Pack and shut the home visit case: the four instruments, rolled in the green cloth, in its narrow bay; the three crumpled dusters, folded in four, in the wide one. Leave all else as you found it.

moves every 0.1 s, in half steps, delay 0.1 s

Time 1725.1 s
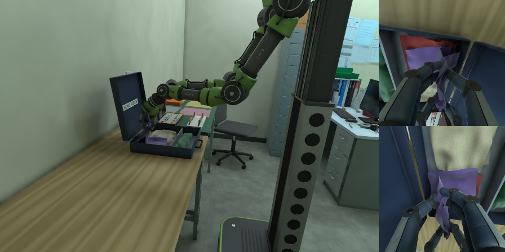C518 R451604572483598490598516489000t500493646i512504646m488506648e563540585 L449604548486598514402484511000t500507646i512494648m488494647e551541500

R527518500499498503500 L529520499499498503500
R525520500 L527520500501498502500
R525520500501498502500 L525520498
R523522501501498502500 L523520499501498502500
R523522499501498502500 L521520500501498502500
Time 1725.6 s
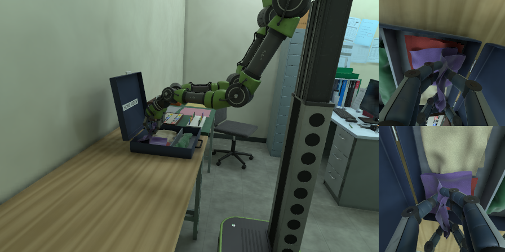C518 R456608572481598489598517490000t500493646i512504646m488506648e568543586 L454608548484598514402483510000t500507646i512494648m488494647e556543499

R521524500501498502500 L521522500
R519522500 L521524500501498502500
R519522500501498502500 L519524500
R519522500 L517522501501498502500
R516522499 L515522500
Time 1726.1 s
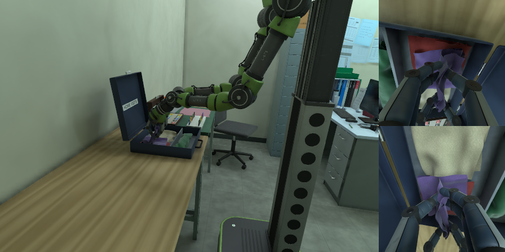C518 R460613572481598490598519491000t500493646i512504646m488506648e573545586 L458613548483598514402481509000t500507646i512494648m488494647e559545498

R513522500499500503500 L515522500
R513522500 L512522498501500502500
R511522501 L512522498
R511522501501500502500 L510522499
R510520499 L510522499499500503500
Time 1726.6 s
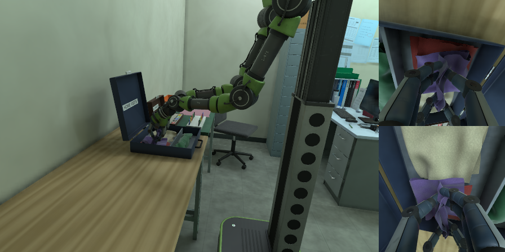C518 R462618572479597489598520491000t500493646i512504646m488506648e574545587 L460618548482597514402481509000t500507646i512494648m488494647e561545497

R510520499 L508518499
R508516499501500502500 L508516499
R506512500 L508512499
R504508501 L506508500501500502500
hold
